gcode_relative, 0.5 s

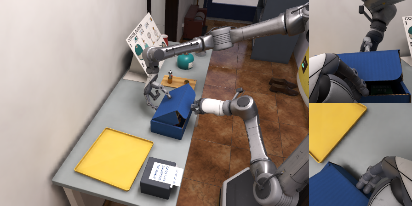R 669 -39 97, -75 33 -58, 66 28 -69, 69, tips 11 5 134, 25 90 136, 6 91 135, -11 43 72. L 487 -35 100, 39 -46 -79, -92 -24 -32, 15, tips 16 -36 134, 25 -65 136, 7 -69 137, -11 -43 72. Base. Camera 480 853 875, 19 -74 -65, -97 -24 0

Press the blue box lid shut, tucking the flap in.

T1 G91 G1 X0.0 Y0.0 Z0.0 A0.0 B0.0 C0.0 S50.9
T1 M100 (thumb) 0.8 4.4 -0.6
T1 M100 (index) -0.1 0.9 -1.0
T1 M100 (middle) 0.1 1.0 -0.6
T2 G91 G1 X29.9 Y7.7 Z-8.1 A-1.0 B-13.6 C0.2 S17.5
T2 M100 (middle) 0.2 4.6 -1.1
